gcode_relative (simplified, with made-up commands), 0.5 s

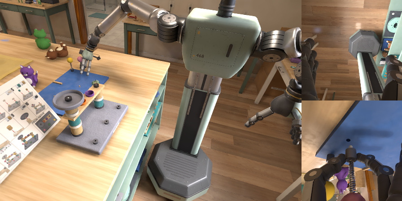R -9 -866 905, 36 -34 -87, 69 72 0, 15, tips 0 -18 144, 23 91 138, 0 14 146, -23 91 138. L 415 250 1151, 0 0 -100, 0 -100 0, 126, tips 0 76 145, 23 -74 147, 0 -74 147, -23 -74 147. Base. Camera 980 -33 1611, -75 -22 -63, -33 94 7

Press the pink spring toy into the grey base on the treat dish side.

T1 G91 G1 X62.4 Y55.3 Z69.1 A0.1 B0.0 C11.3 S0.3
T1 M100 (index) 0.0 -4.6 2.7
T1 M100 (ring) 0.0 -6.5 3.9
T2 G91 G1 X0.0 Y0.3 Z-0.1
